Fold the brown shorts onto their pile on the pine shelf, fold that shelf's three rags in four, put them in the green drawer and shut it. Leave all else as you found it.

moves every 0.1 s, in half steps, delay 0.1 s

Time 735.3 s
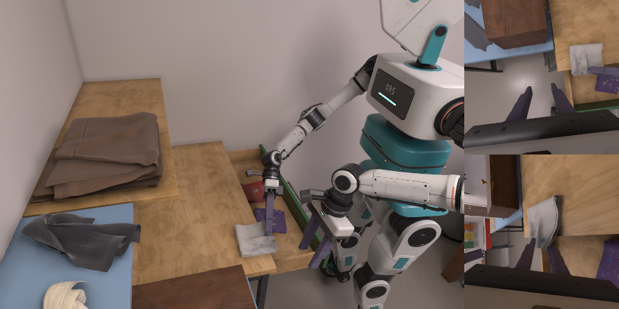C534 R537700428492562422506579561032e591643537 L556669380480598495476500597050e626578340

hold
hold
hold
R500500500500494500497
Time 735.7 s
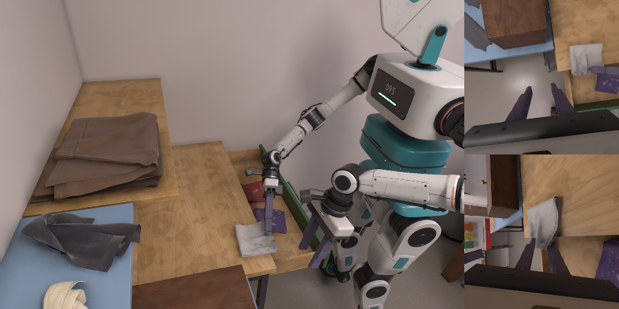C534 R537699429492561422506579561032e591643537 L556669380480598495476500597050e626578340

R500502500500488500500
R498502499500484500500
R497502500500482500500
R497502500500484500492
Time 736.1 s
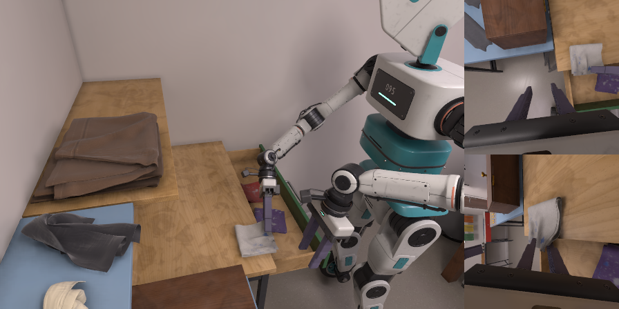C534 R537700429501561421499579561029e589641532 L556669380480598495476500597050e626578340

R498500499500488500500
R498500499500492500500
R500500500
hold
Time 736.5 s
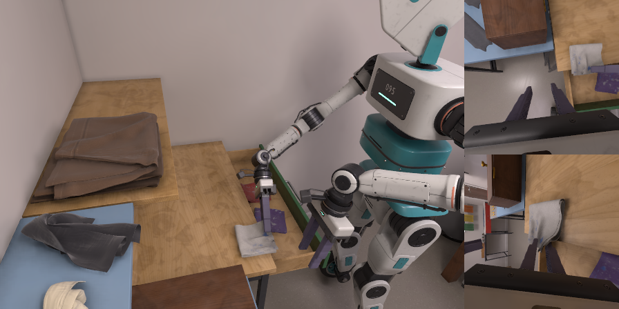C534 R536700429506561421495579561021e587639529 L556669380480598495476500597050e626578340

hold
hold
R500502503500500500493
R500504506500500500487
R500506506
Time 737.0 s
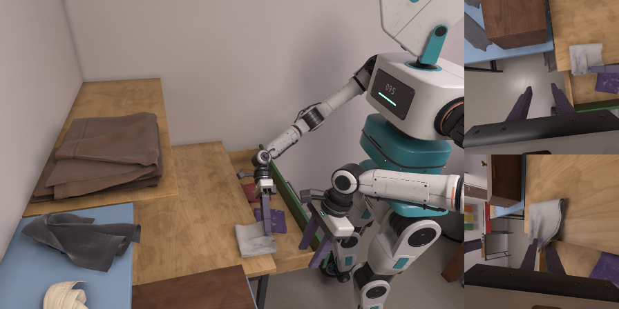C534 R537700429506561421495579561011e588639530 L556669380480598495476500597050e626578340

R500506506500500500489
R499506504
R499506504
hold
